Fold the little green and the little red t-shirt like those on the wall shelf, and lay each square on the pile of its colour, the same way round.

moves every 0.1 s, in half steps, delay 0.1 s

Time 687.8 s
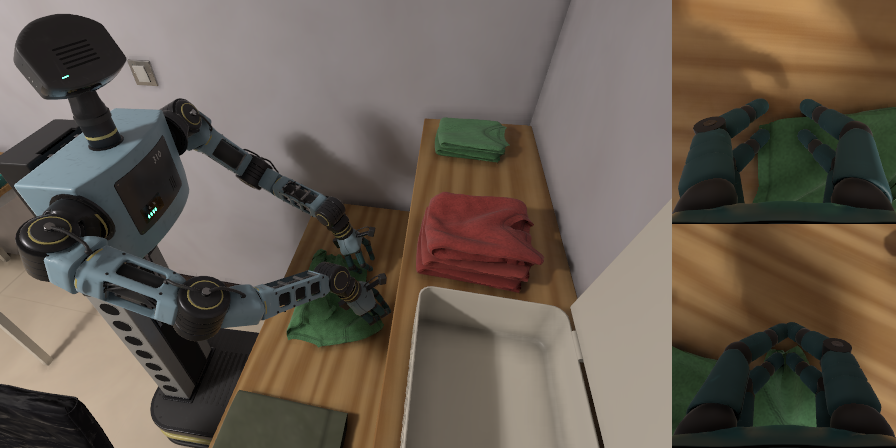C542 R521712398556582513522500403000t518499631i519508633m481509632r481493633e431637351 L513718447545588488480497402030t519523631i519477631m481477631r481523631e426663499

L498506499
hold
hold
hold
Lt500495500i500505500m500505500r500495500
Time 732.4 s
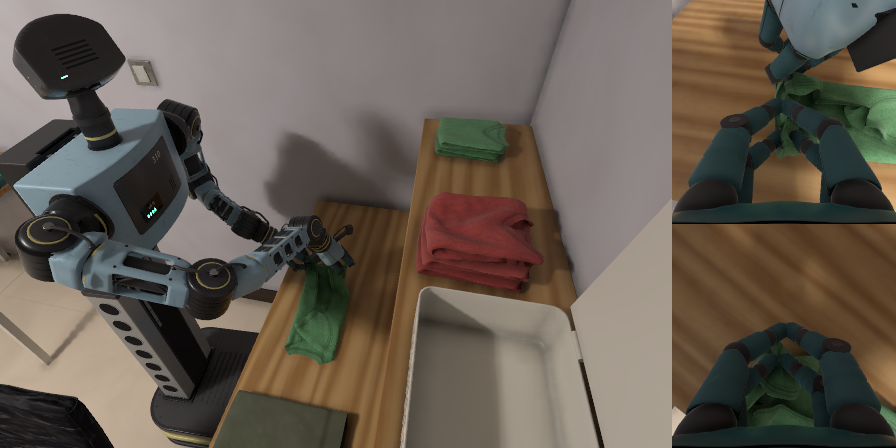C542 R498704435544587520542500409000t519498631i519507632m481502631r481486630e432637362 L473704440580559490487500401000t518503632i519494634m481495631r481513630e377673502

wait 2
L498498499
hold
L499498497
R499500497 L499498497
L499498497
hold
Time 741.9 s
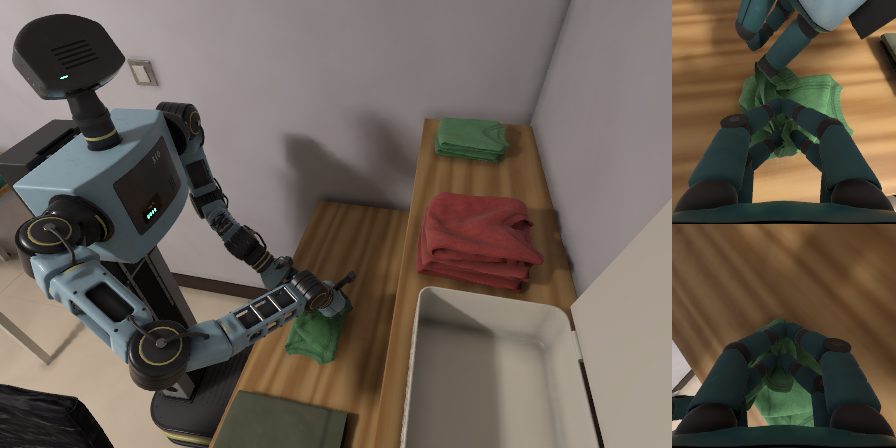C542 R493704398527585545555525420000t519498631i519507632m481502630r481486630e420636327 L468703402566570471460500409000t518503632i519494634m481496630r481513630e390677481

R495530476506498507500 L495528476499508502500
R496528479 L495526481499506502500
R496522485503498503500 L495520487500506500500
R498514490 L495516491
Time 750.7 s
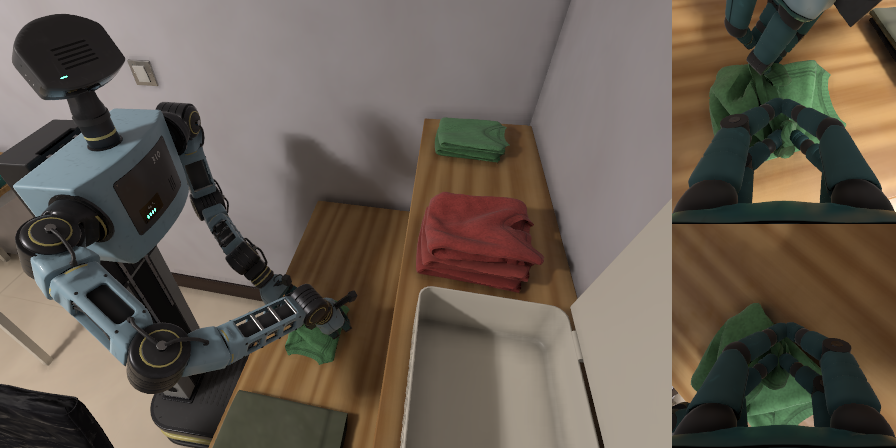C542 R492713390528590533544519412000t519498631i519507632m481502630r481486630e420637328 L466711396563570466453500412000t518503632i519494634m481496630r481513630e391677479

R498506490t500517488i500470479m500476482r500528485 L494506493t500482487i500532476m500525482r500473485
R500506491494504499500t500498497i500493493m500498495r500511496 L494504493t500501496i500508492m500504495r500491496
R500504491493506501500t500485500i500510498m500515500r500497501 L492502492500502500500t500514499i500489497m500487500r500504501
R500502491490510502500t500485501i500513500m500517501r500494502e513492510 L493500491500504500500t500514500i500487499m500485501r500506501
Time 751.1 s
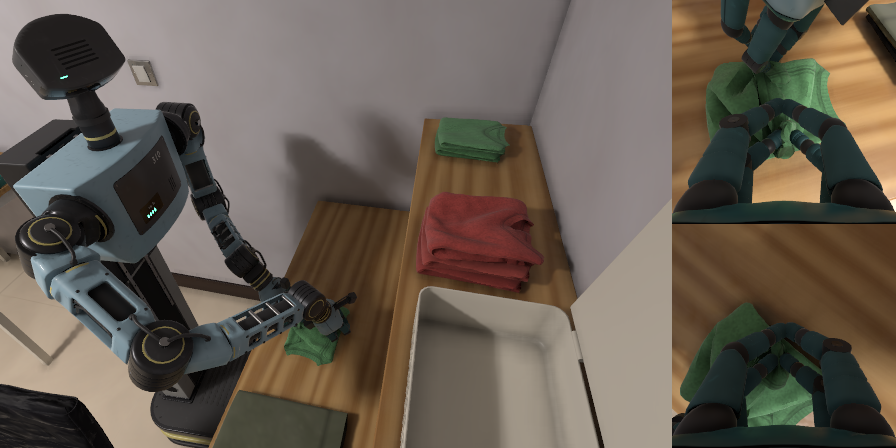C542 R492714388530592527539514409000t519494630i519506630m481505630r481487630e421637328 L466713394563569465452500412000t518506630i519494631m481494630r481513630e391677479

R500500491485516504500m500517501r500491502 L492500492500506500500m500485502r500508502
R500498491482520505500m500508501 L492500492500508500500m500489501r500505501
R498498490480520506500m500502500r500495500 L492500492i500497500m500494500
R497496492484518506500i500501500r500497500 L493498491500506500500m500499500r500500501
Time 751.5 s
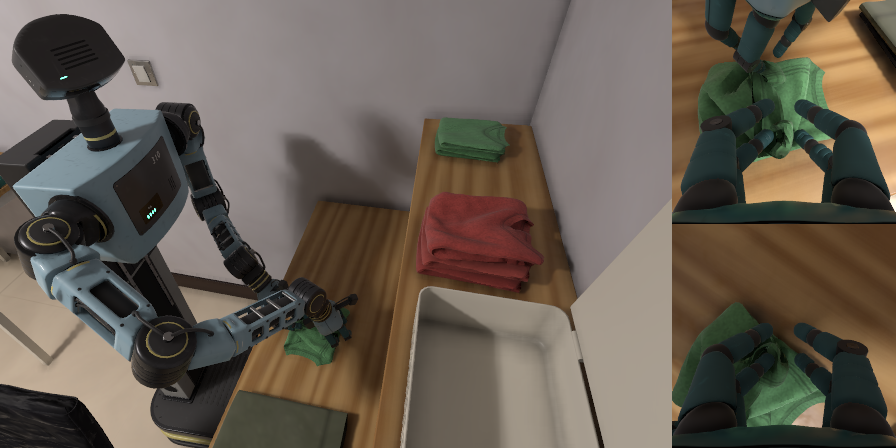C542 R493714386529594516531507405021t519481631i519518631m481520631r481480631e423635330 L464713393562569463449500414020t518518631i519482631m481478631r481519631e391677479

R497496492489512504500 L493498491m500502500r500499500
R495498491m500499500 L495498491m500503500r500499500
R494500489r500501500 L496498489
R493500486 L497498488m500502500
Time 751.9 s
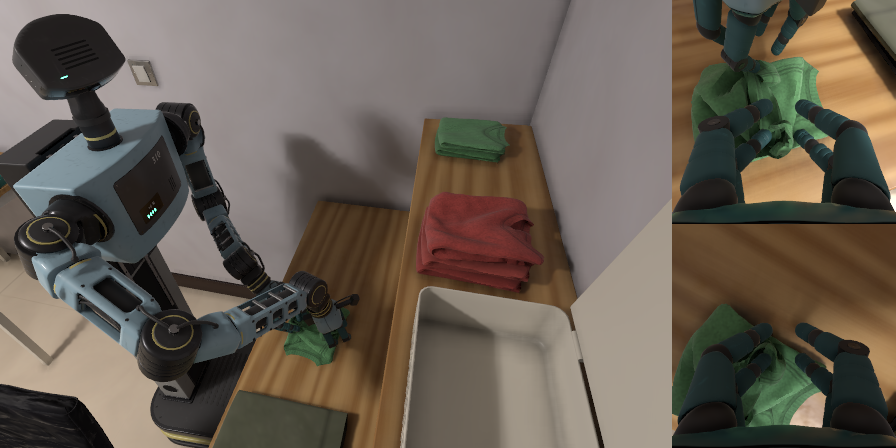C542 R492714384528596509524502403022t519481631i519519631m481520631r481478631e424634331 L464713391561570462447500415021t518519631i519481631m481479631r481519631e392677478

R492500483r500502500 L496498483
R493500482r500502500 L495498481
R491498481r500502500 L494498480
R492498479r500502500 L494498480
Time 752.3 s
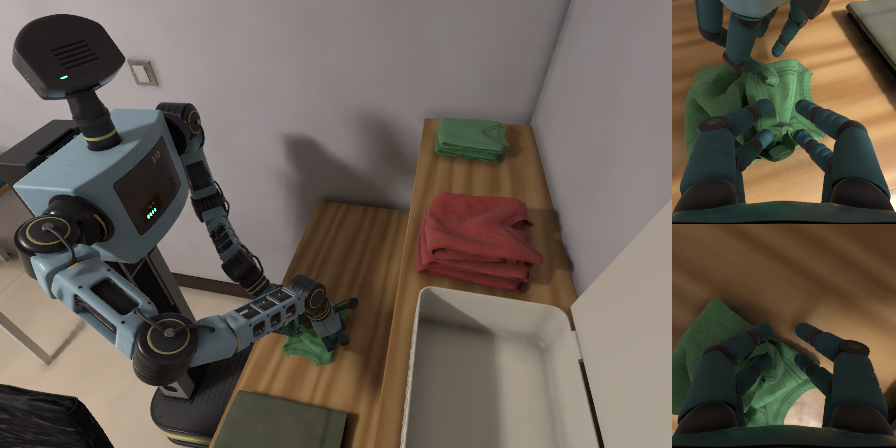C542 R491714381528596509524502403022t519481631i519519631m481519631r481479631e422634329 L463713388561570462447500415021t518519631i519481631m481481631r481519631e392677475

R492498479r500502500 L494498478
R492500477 L495500481
R492500479 L495498481
R492500479 L496498485
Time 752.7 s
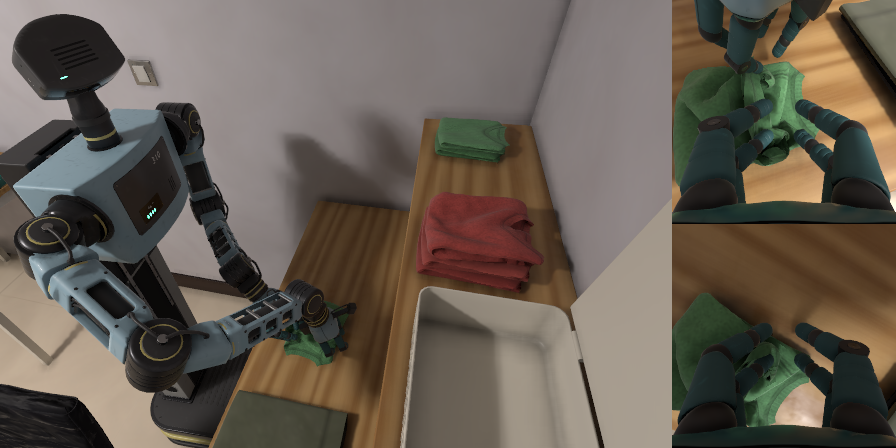C542 R490714377528596509524502403022t519481631i519519631m481519631r481481631e420634326 L463713384561569462447500415021t518519631i519481631m481481631r481519631e392677472

R492498483 L495498487
R493498486 L496498489
R496494489 L496494494
R497490492 L495490496
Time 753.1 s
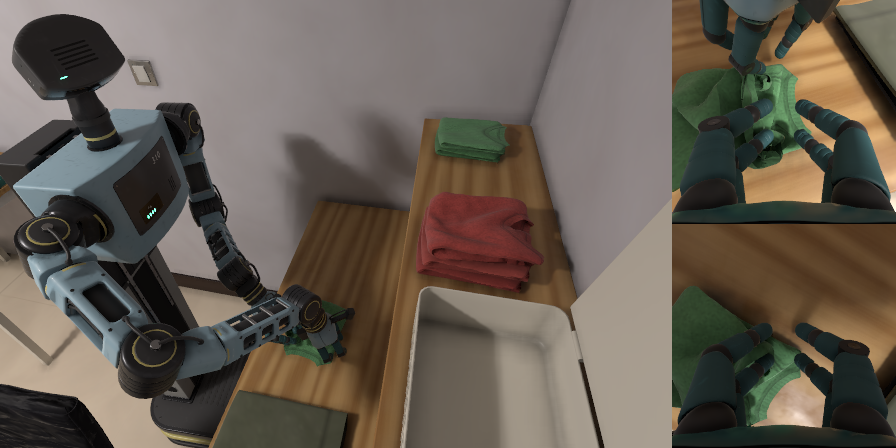C542 R489714374528596509524502403022t519481631i519519631m481519631r481481631e419633324 L462712382561569462447500415021t518519631i519481631m481481631r481519631e392676470

R498482495 L494484498
R498476495 L494478499e506500501
R499472493 L493474501
R497470492 L495472502t500505500i500496500m500496500r500504500
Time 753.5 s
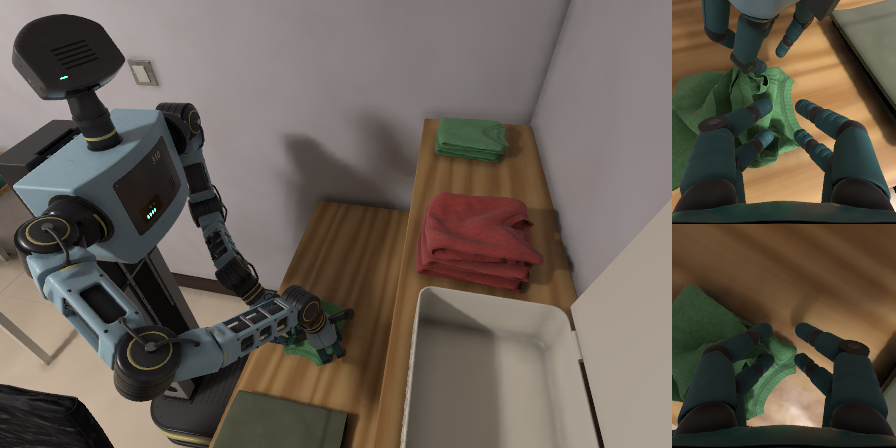C542 R489711373528596509524502403022t519481631i519519631m481519631r481481631e418632322 L461710381561569462447500415021t518519631i519481631m481481631r481519631e392676470

R494470489 L494472504
R489470484 L492472508501498503500
R484470478 L493472517502496505500t500501500
R480466472501502503500 L498470525505494509500
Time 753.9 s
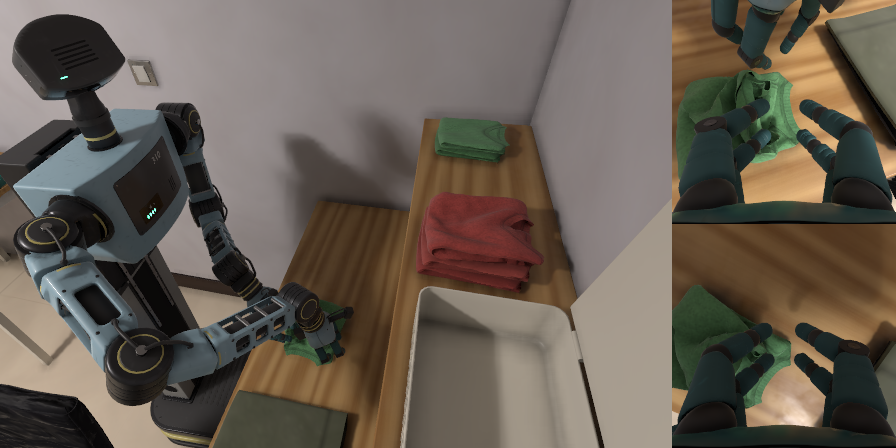C542 R488707370528596509524502403022t519481631i519519631m481519631r481481631e416629319 L461705382561570463447500415030t518523631i519478631m481477631r481523631e392676470

R474464465 L500468535506492511500
R469464460502504505500 L503466543507492514500
R466466457502504505500 L503466547507492514500
R466466457504504506500 L506468551509490515500
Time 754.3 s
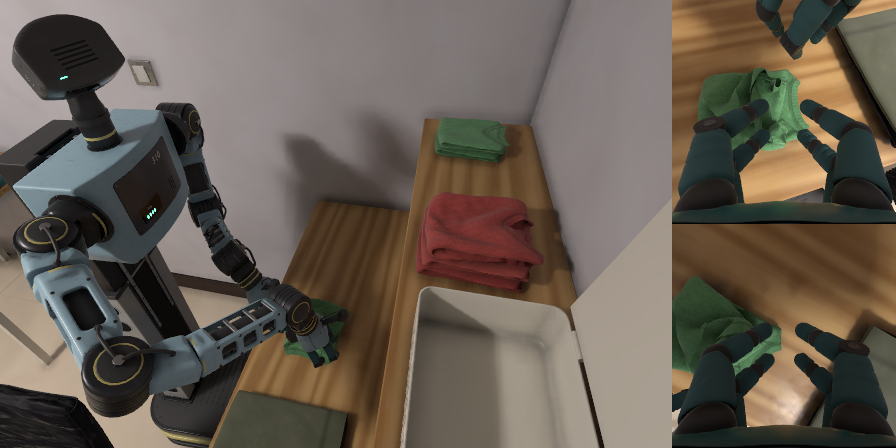C542 R484701364527596509523503403022t519481631i519519631m481519631r481481631e411626313 L461700388557575467451499413030t518523631i519477631m481477631r481523631e391676470

R466466459 L506470551509490515500
R467468460502502505500 L506472551509490515500e512498497
R470472463502502505500 L506474546508490512500
R474478469 L507478540506492511500
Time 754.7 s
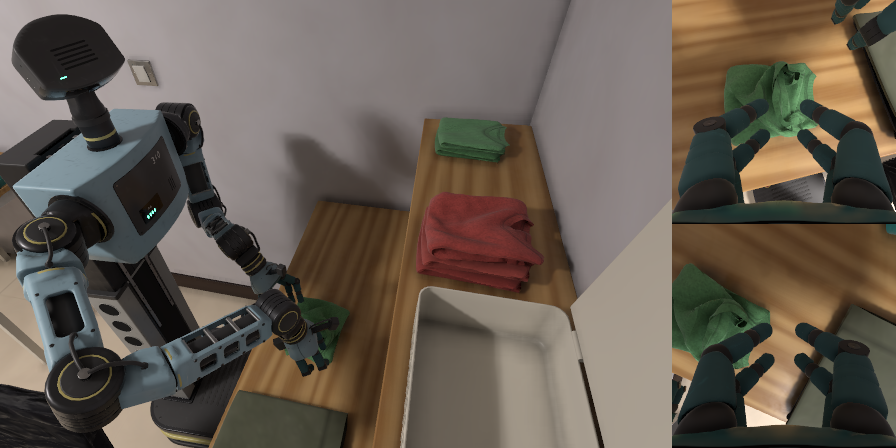C542 R478696357524596511521505402022t519481631i519519631m481519631r481481631e404623307 L462695396552581474456499410030t518523631i519477631m481477631r481523631e392676470

R479484478501502503500 L504484530505494509500
R485488485501502503500 L503488523506496507500
hold
hold
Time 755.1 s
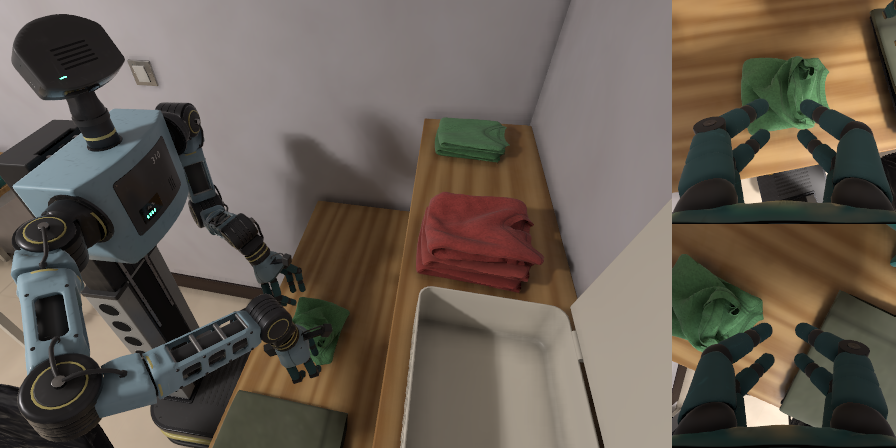C542 R475693353523597511520507402022t519481631i519519631m481519631r481481631e401621305 L463693401549584478459500409030t518523631i519477631m481477631r481523631e393676469

L498498504500498500500
hold
hold
hold
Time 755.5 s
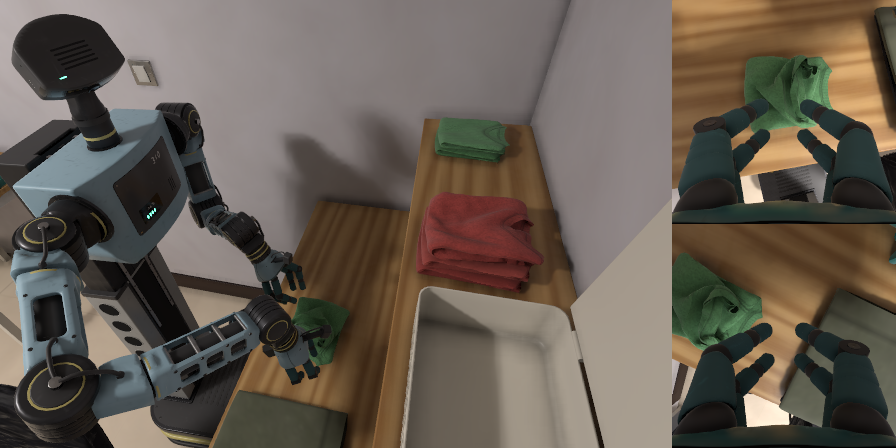C542 R475693352523597511519507402022t519481631i519519631m481519631r481481631e401621305 L463693401549585479459500409030t518523631i519477631m481477631r481523631e393676469

R499500513502502501500t500506500i500495500m500495500r500505500 L499500506t500501500i500498500m500499500r500502500
R500502524501504503500 L502500512
R504506545505508504500t500506500i500495500m500495500r500505500 L501498522499500502500
R507510564506512507500t500506500i500495500m500495500r500505500 L502498531501498503500
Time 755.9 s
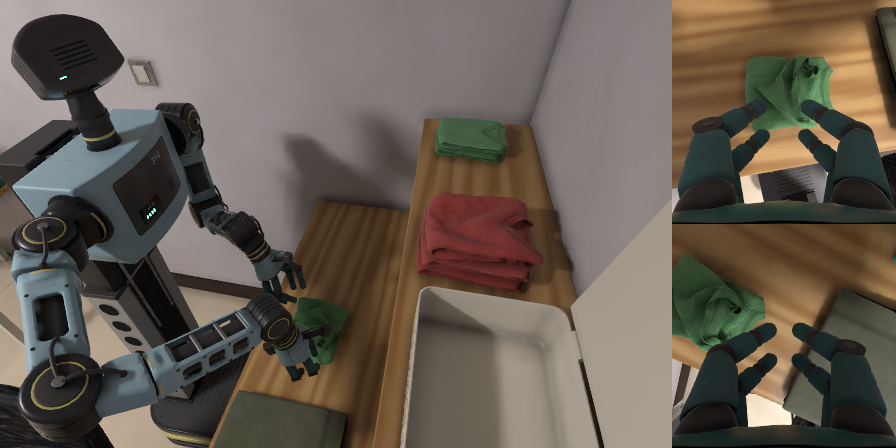C542 R475693356522597512517508402012t519487631i519515631m481515631r481486631e403622306 L463693402549585479459500409032t518524631i519476631m481476631r481525631e393676470

R509514580508516508500t500506500i500495500m500495500r500505500 L504500541500498504500
R510516592507520509500t500506500i500495500m500495500r500505500 L505500548500496504500
R510518598509522510500t500505500i500495500m500495500r500505500e557518549 L507500553500496504500
R511518601510522511500i500495500m500495500r500505500 L508498558500496504500
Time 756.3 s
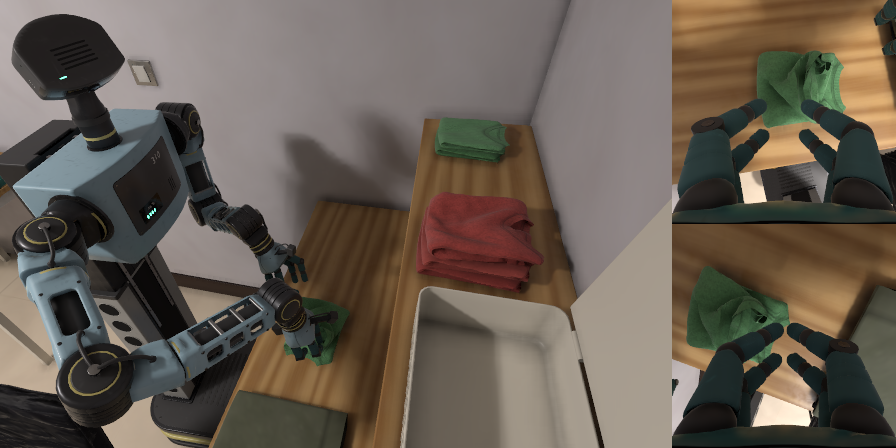C542 R477696370517597514506513401000t519494631i519509631m481509631r481491631e412625313 L464693410547586479461499408033t518524631i519475631m481476631r481525631e392677473

R510518594511520509500i500495500m500495500r500505500 L509498560502496505500
R509520585509518508500t500505498i500494498m500495498r500505498 L507498560501496507500e501502529
R507518575508516508500t500507497i500491496m500492496r500509496 L507498560501494507500e502502529
R507518569507514509500t500504498i500495497m500496498r500505497 L508500558
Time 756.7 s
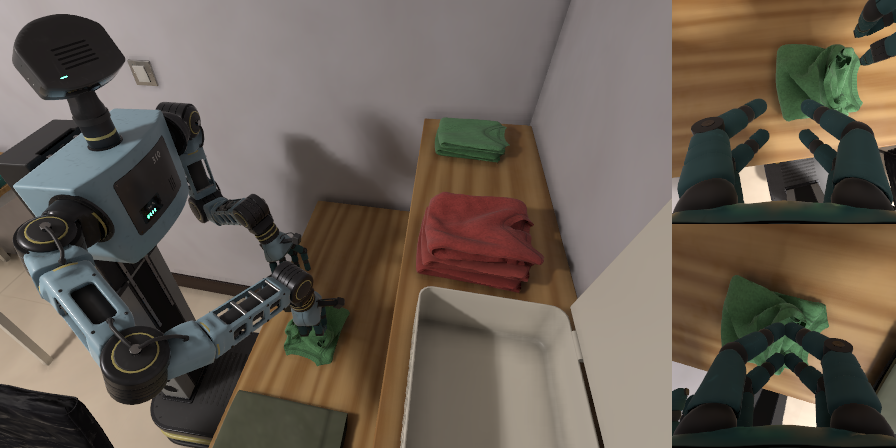C542 R479700384513597518494519402000t519495631i519507632m481507631r481494631e419629322 L465692420544588481463498407033t518524631i519475631m481476631r481525631e391677478

R507518564509514510500t500504498i500494497m500495498r500505498 L507500553500496504500
R507520560509514510500r500505498 L506500546500496504500
R507520555507514509500m500496498r500505498 L505500539501496507500
R505522548507512509500i500495498 L504498530
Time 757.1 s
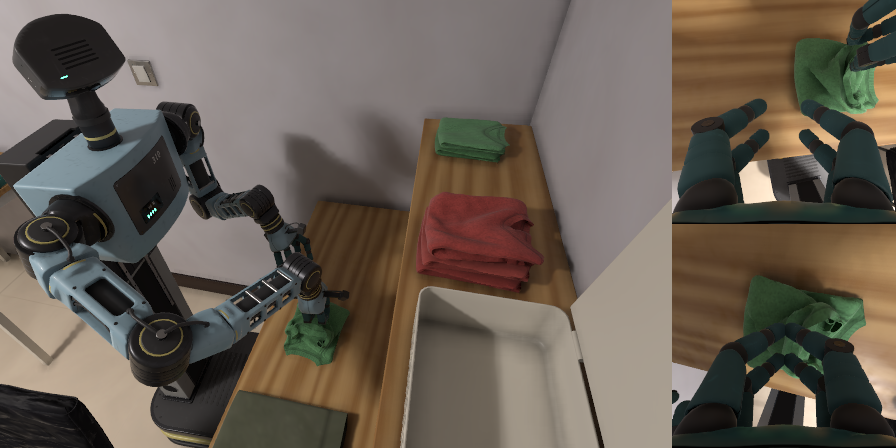C542 R480703395509597521485522404000t519495631i519507631m481507631r481494631e424632330 L466693428542589482465497406033t518524631i519475631m481476631r481525631e390677482

R503522538506508507500t500503499 L504498521502496505500
R501522527505506504500t500503498 L503500514500496504500
R498524514 L504500511500496504500
R497526507500502500500 L507500509500498504500
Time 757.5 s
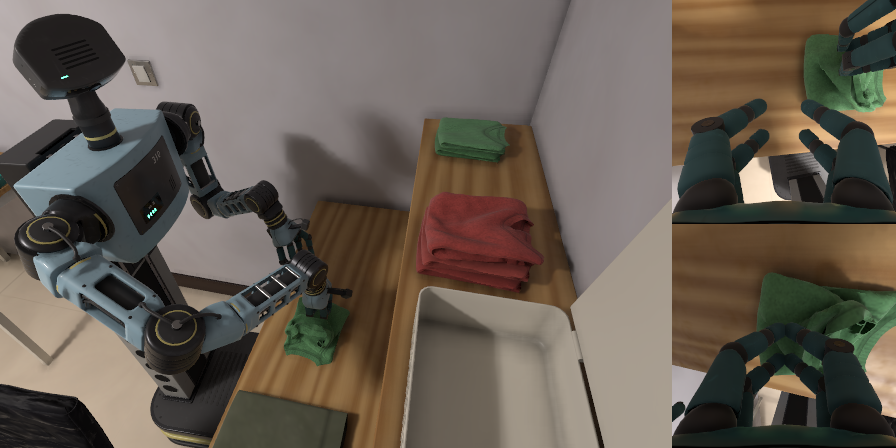C542 R481707400506597524480524405000t519495631i519508631m481507631r481494631e426635334 L467693431539590483468496406033t518524631i519475631m481476631r481525631e391677482

R496528500t500503499r500504498 L508502508500498504500
R496528498 L508502508500498504500
R496524498t500508496i500489494m500490495r500511494 L510504507500498504500
R496520498t500518490i500475484m500476485r500524484 L512504507
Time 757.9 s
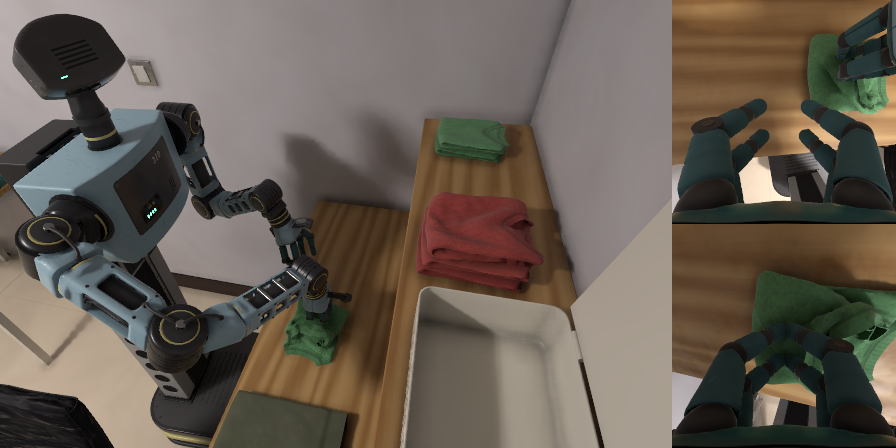C542 R481712400506597523480524405000t519495631i519507631m481507631r481494631e425637336 L469693432537591483469495405033t518524631i519475631m481476631r481525631e393677481

R496514494t500526483i500464472m500465473r500535473 L513504506500498504500
R494508489i500464472m500465473r500535473 L511504505
R493504482 L512504503500498504500
R490502478t500525483i500464472 L512504503
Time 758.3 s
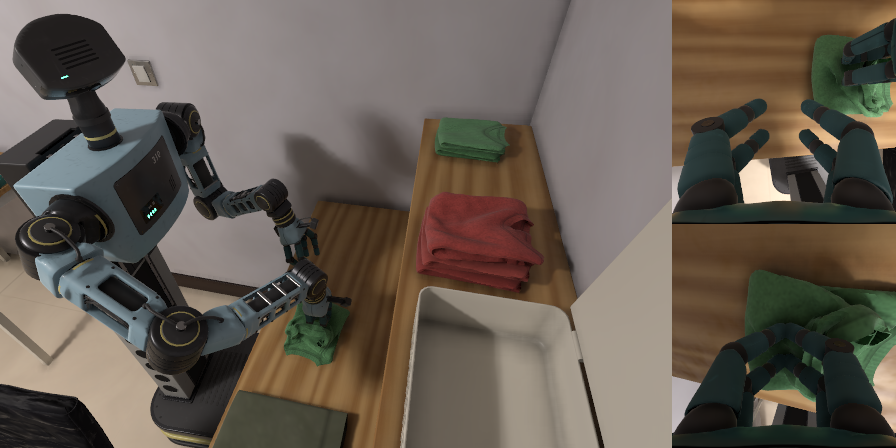C542 R480714398506597523480524405000t519497630i519506630m481505630r481496630e424637335 L471694433535592484470495405033t518524631i519475631m481476631r481525631e395677480

R491500476 L513504501500498504500
R491500476 L512506503
R492500477 L513506501500498504500
R492500477 L511506500
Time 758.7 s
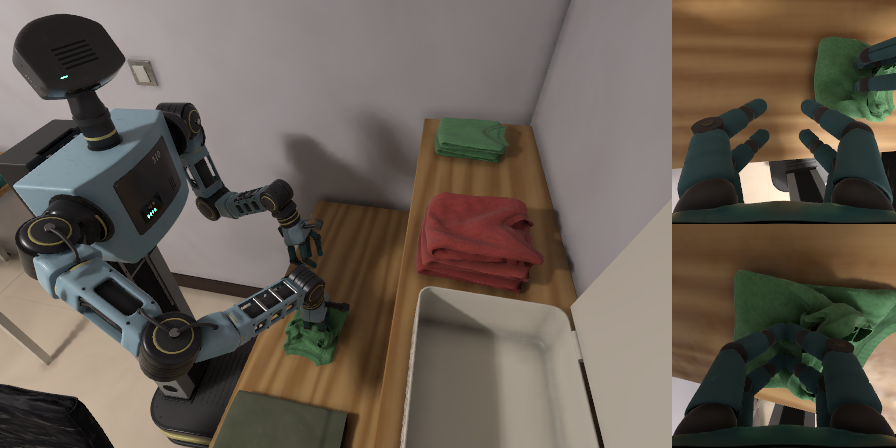C542 R479714394506597523480524405000t519497630i519506630m481505630r481496630e423637331 L474695433533593484471494405033t518524631i519475631m481476631r481525631e397677479

R491500476 L509504500
R491500476 L508504501499500502500
R491498476 L506504501498500504500
R491498476 L507504499
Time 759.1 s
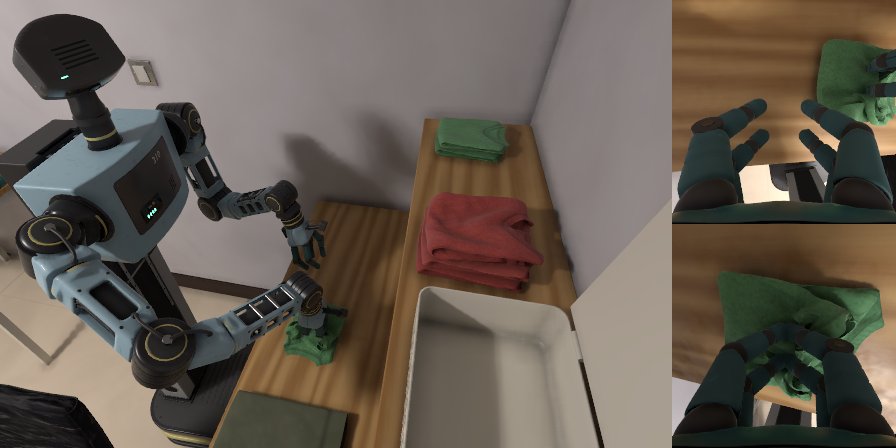C542 R478715390506597523480524405000t519497630i519506630m481505630r481496630e421637328 L475696433531594484471493404033t518524631i519475631m481476631r481525631e399677478

R491500474 L505504498500498504500
R491500474 L506504496
R491500474 L506504496
R491498476 L506504496499500502500
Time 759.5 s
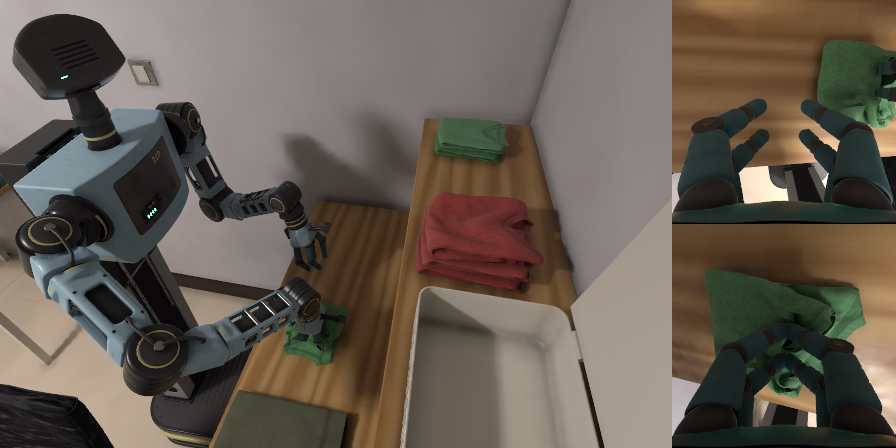C542 R477715386506597523480524405000t519497630i519506630m481505630r481496630e419636325 L477697432529594484472493404033t518524631i519475631m481476631r481525631e400676477

R492498477 L506504496500500504500
R492500477 L504504495
R492500479 L505504493500498504500
R492500479 L505506493
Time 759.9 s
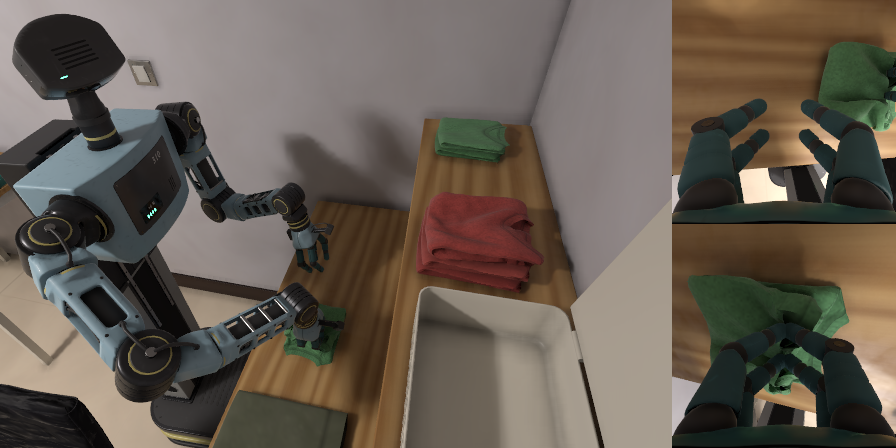C542 R476715382506597523480524405000t519497630i519506630m481505630r481496630e417636323 L478698431527595485472492404033t518524631i519475631m481476631r481525631e402676476

R492498479 L505504493
R492498479 L505504493499500502500
R491494481 L505504493498500504500
R492488483 L505504493
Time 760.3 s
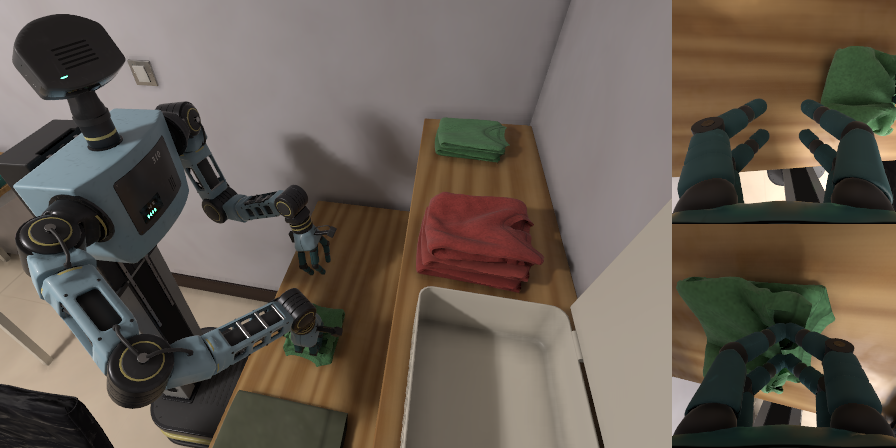C542 R474714378506597523480524405000t519497630i519506630m481505630r481496630e415635320 L479699430526595484473492404033t518524631i519475631m481476631r481525631e403675474

R492478483 L503506493500500504500
R491472481 L503506493
R484464476498498499500 L503504493501500503500
R480460472497496497500 L503504493499498502500
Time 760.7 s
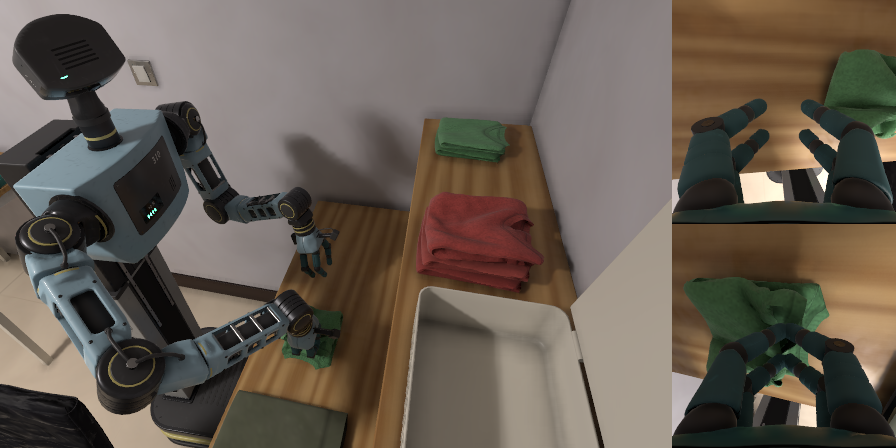C542 R473710375506597523480524405000t519497630i519506630m481505630r481496630e412633317 L480700429523596485473491404033t518524631i519475631m481476631r481525631e405675473

R472456464497492492500 L502504494499498502500
R467454460495490491500 L502504494498498504500
R463456454496488489500 L502504494
R462460453493486491500 L503502493
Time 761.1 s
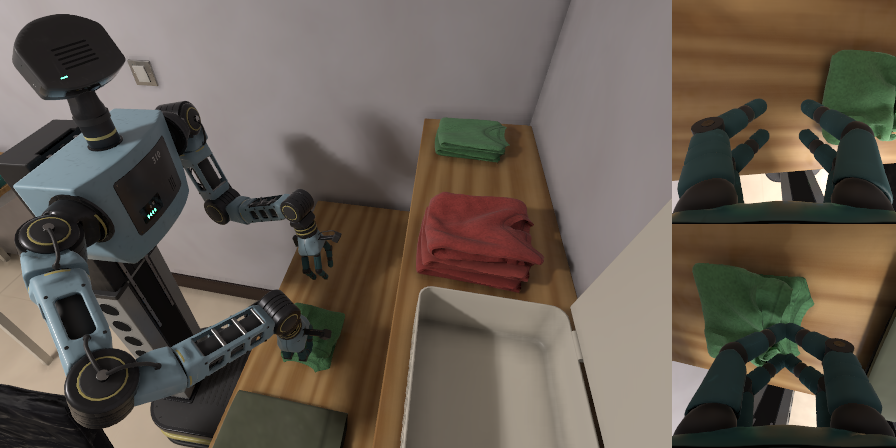C542 R468703368511597521486523404000t519497630i519506630m481505630r481496630e406628310 L481701427522596485474490404033t518524631i519475631m481476631r481525631e406674472

R460468448495488491500 L502502494499500502500
R457474444494488493500t500519489i500470480m500472481r500528481 L502502494
R455480439494488493500t500513493i500479487m500480488r500520488 L502504496501500503500
R452482435494488493500t500506496i500488493m500490494r500510494 L502502496
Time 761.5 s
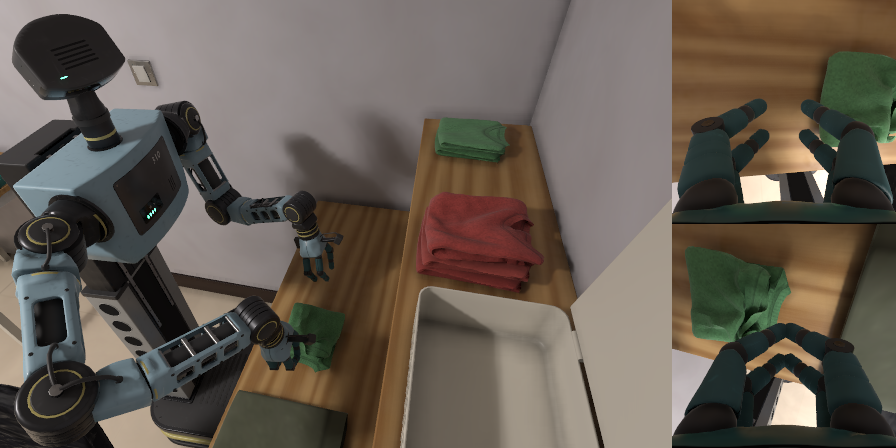C542 R462698358514597519494520402000t519497630i519506631m481506630r481496630e395624303 L481702426521597484475490404033t518524631i519475631m481476631r481525631e407674471

R450484435494488493500t500500499i500498498m500499499r500501499 L502502496
R450484435496490494500t500500499m500499499r500501499 L501502498
R452486440496490494500i500498499m500499499r500501499 L501502498499500502500
R458490447497492497500t500501500
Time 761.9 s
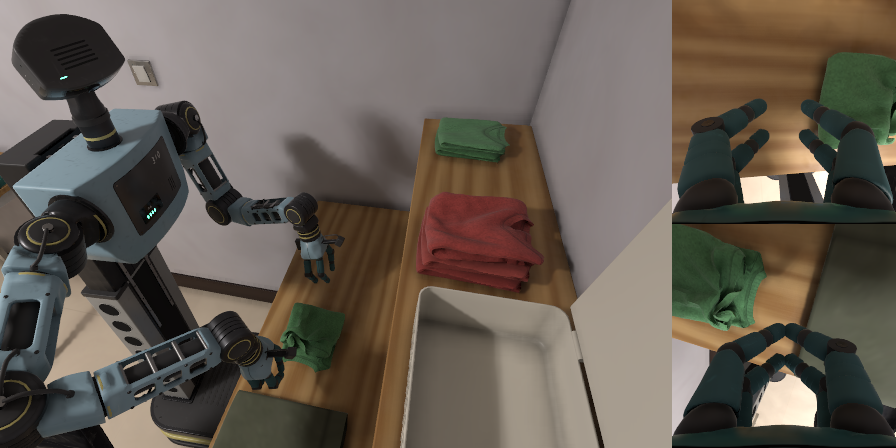C542 R453696347517597518501518402000t519495630i519508630m481507630r481494630e382619298 L482702425520597485475490404033t518524631i519475631m481476631r481525631e408674470

R467492460497494497500m500498499 L500500500
R476494470496496498500
Ri500497499
hold
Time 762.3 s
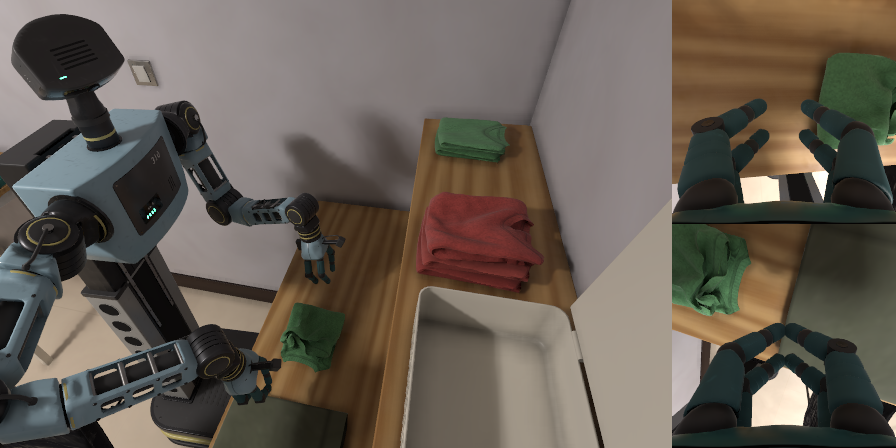C542 R449695341519597517504516401000t519494630i519508630m481508630r481494630e376616297 L482702425519597485475490404033t518524631i519475631m481476631r481525631e408673470

Rm500497499r500503499
Rt500502499
hold
Ri500496499
L496500498
L497502492501500503500
L496506483501502507500
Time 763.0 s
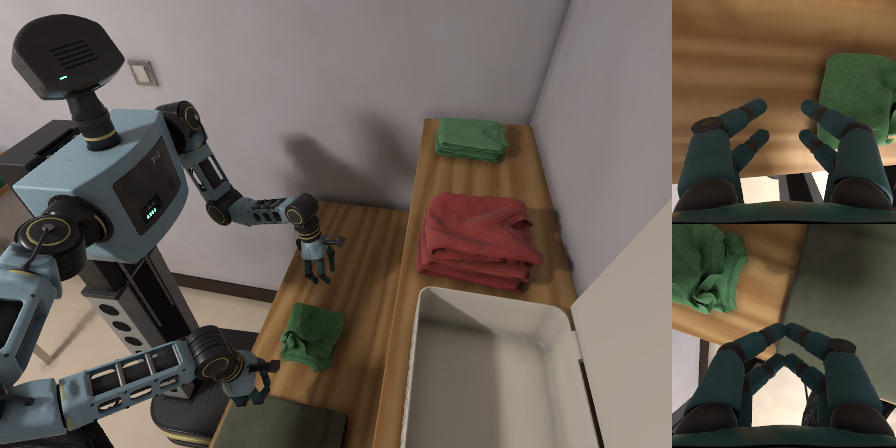C542 R449695341518597516504516401000t519495630i519508631m481507630r481494630e376616297 L482703425519597485475490404033t518524631i519475631m481476631r481525631e408673469

L497510472503504514500
L494514463504504517500e534484478
L494518454503504519500e543480482
L493522451502504520500e545476482
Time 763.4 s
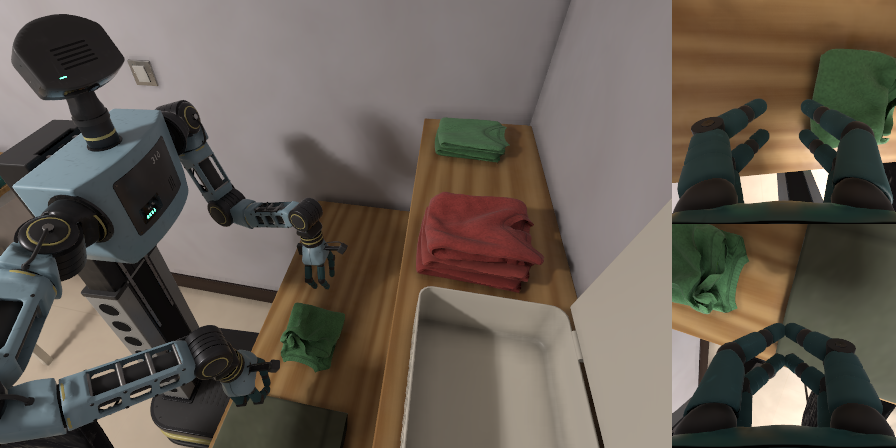C542 R449695341518597516504516401000t519495630i519508631m481507630r481494630e376616297 L481705419511598486474490404033t518524631i519475631m481476631r481525631e413671466

Rr500503499 L492524453502504520500e544474478
L492524457503504519500e540474483
L492524464e532480486
Rm500496499 L493524471501502507500
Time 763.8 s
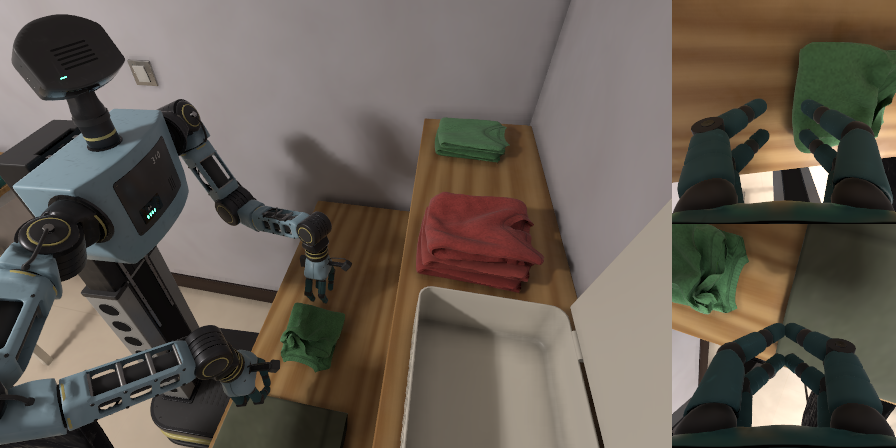C542 R449695341518597516504516401000t519495630i519508631m481507630r481494630e376616297 L480709411499599488473489404033t518524631i519475631m481476631r481525631e420667463

L494524480
L495526487
L496528489
L497530492
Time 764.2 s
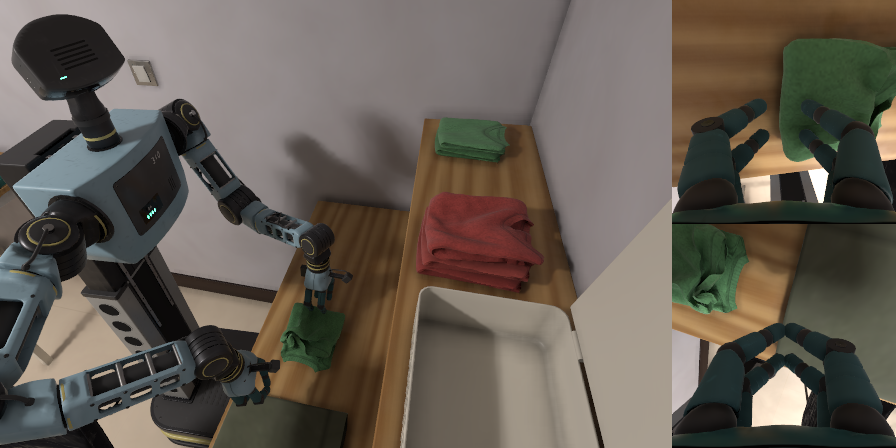C542 R449695341518597516504516401000t519495630i519508631m481507630r481494630e376616297 L479714407497599489473489405033t518524631i519475631m481476631r481525631e421666461

L496528494
L496524498
L498518499
L497514501
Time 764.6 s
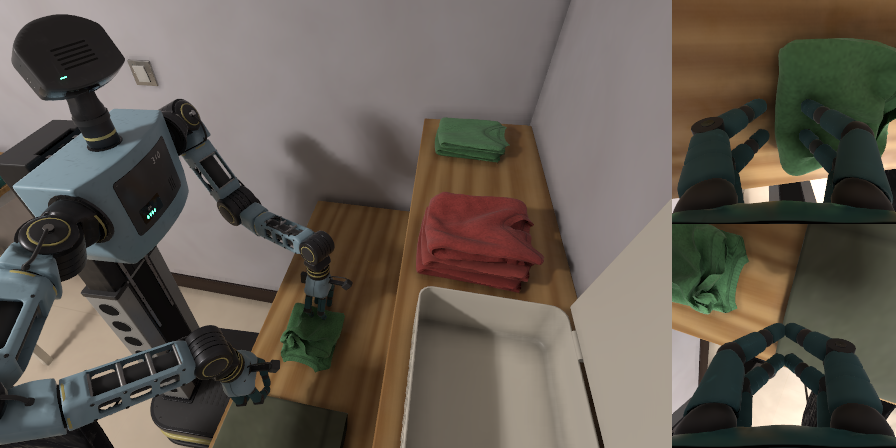C542 R449695341518597516504516401000t519495630i519508631m481507630r481494630e376616297 L479718406497599489473488405033t518524631i519475631m481476631r481525631e421666460

L499512502
L499508502
Ri500497498 L499506502
Lt500496500i500505500m500505500r500494500
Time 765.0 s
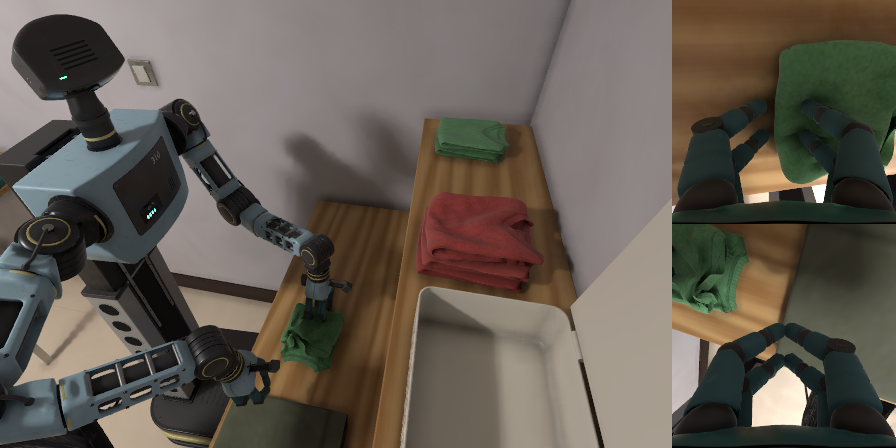C542 R449695341518597516504516401000t519495630i519508631m481507630r481494630e376616297 L479720406497599489472488405033t518524631i519475631m481476631r481525631e420666460

L496502498
L497502497t500496500i500505500m500505500
L497502497t500496500i500505500m500505500r500494500e508496501
L497502497t500496500i500505500m500505500r500494500e511496505
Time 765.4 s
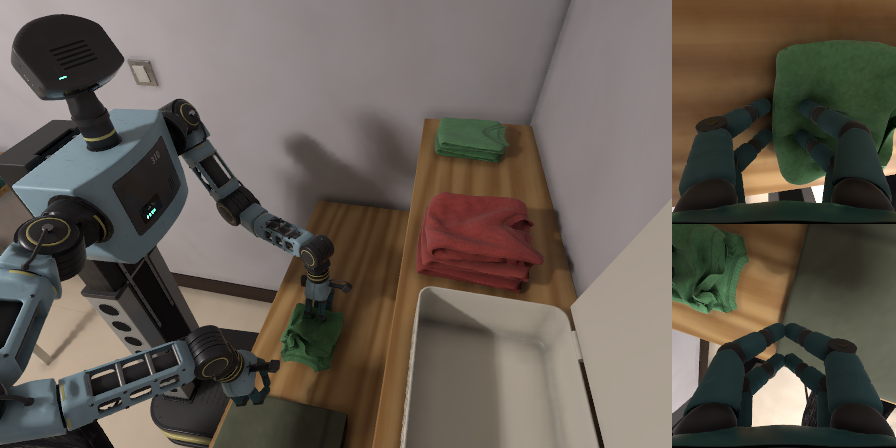C542 R449695341518597516504516401000t519495630i519508630m481507630r481494630e376616297 L479720405497599488472488405024t518520631i519480631m481481631r481520631e421665460

Lt500496500i500505500m500505500r500494500e512496507
L498502499t500496500i500505500m500505500r500494500
L498502499t500496500i500505500m500505500r500494499
Lt500496500i500505500m500505500r500494499
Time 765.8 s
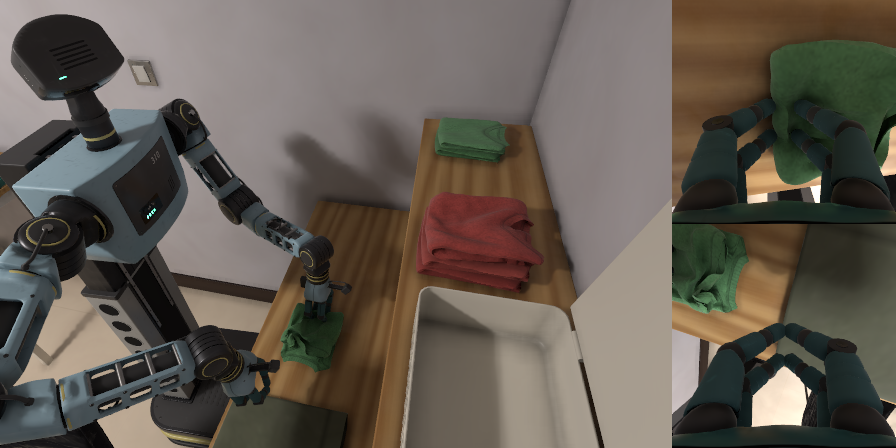C542 R449695341518597516504516401000t519495630i519508630m481507630r481494630e376616297 L479720405497599488473488405015t518516631i519485631m481486631r481515632e422665461

L496504498t500496500i500505500m500505500r500494500
Rr500504499 L496504498t500495500i500506500m500505500r500495500
L497504497t500497500i500506500m500505500r500495500
Lt500501500i500506500m500506500r500494500
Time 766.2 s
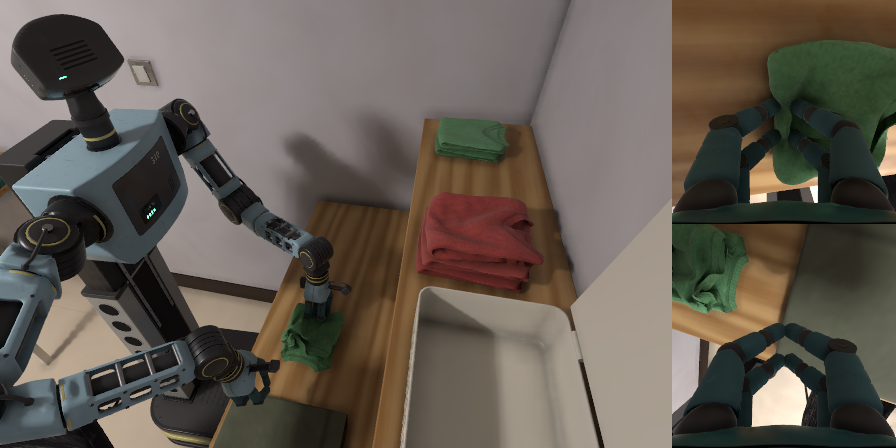C542 R449695341518597516504516401000t519495630i519508630m481507630r481494630e376616297 L478720404497599488472488405007t518513631i519490632m481490632r481510632e422665461

L498504499i500507499m500507499r500493499
Li500508499m500509499r500493499
Li500508499m500504498r500497499
Lt500489496i500517491m500519490r500482491
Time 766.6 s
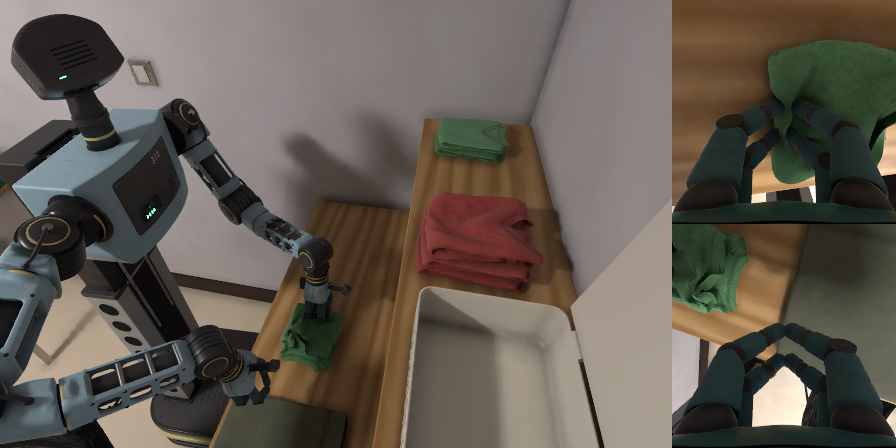C542 R449695341518597516504516401000t519495630i519508630m481507630r481494631e376616297 L478720403497599488473488405005t518515631i519494632m481491634r481509633e422665460

Lt500479490i500529479m500533478r500468479
Lt500472484i500537469m500541468r500459468
Rr500503498 Li500536470r500460469
hold
Lt500474486
hold
Ri500496499m500497499
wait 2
L497500501
L498496499
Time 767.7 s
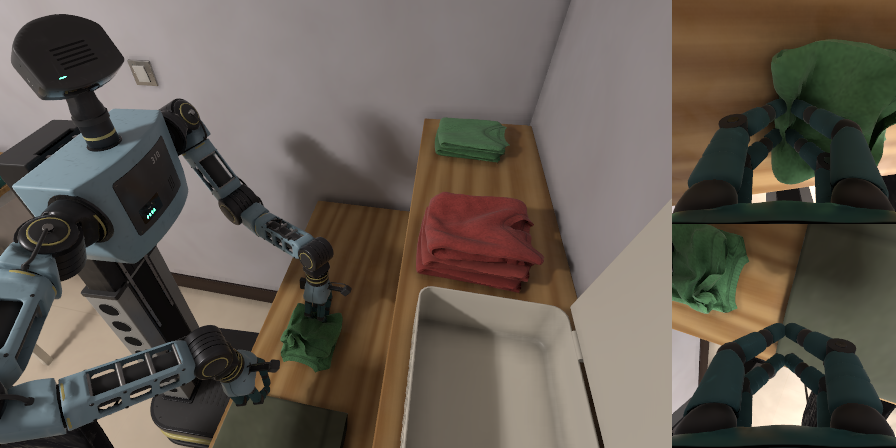C542 R449695341518597516504516401000t519495630i519508631m481507630r481494630e376616297 L478720403497599489473488405001t518513630i519496631m481492632r481508632e422665460

L498490499
L496484498
L495476496
L493470495500500496500
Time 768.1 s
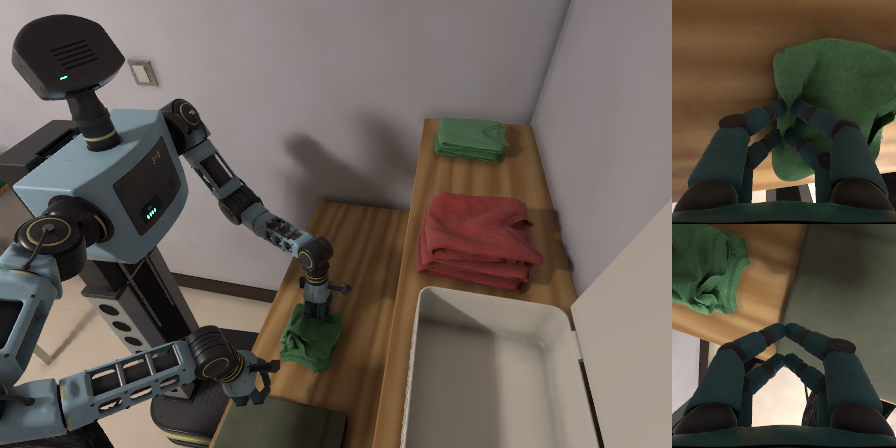C542 R449695341518597516504516401000t519495630i519508631m481507630r481494630e376616297 L478718403497599489473488405001t518513630i519496631m481492632r481508632e422665460

L494466493499500493500
L494468493500500491500
L494472493500500491500
L496478494499500493500
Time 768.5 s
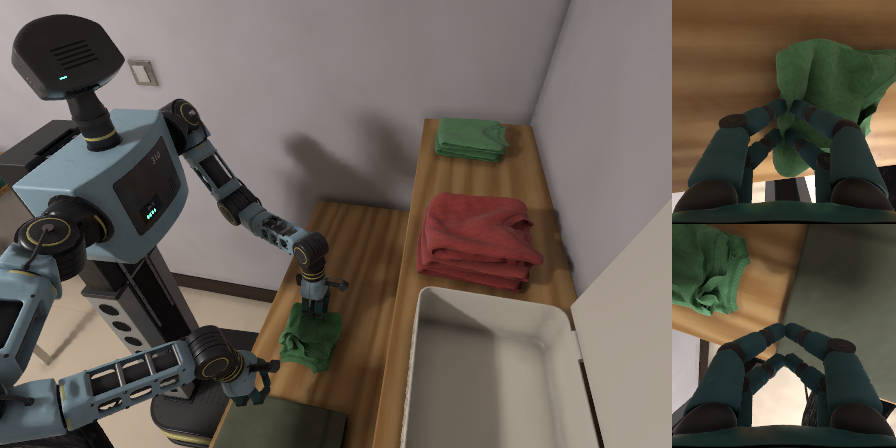C542 R449695341518597516504516401000t519495630i519508631m481507630r481494630e376616297 L477713401502599488472489405001t518513630i519496631m481492632r481508632e421665460

L496486498
hold
Rr500504499
hold
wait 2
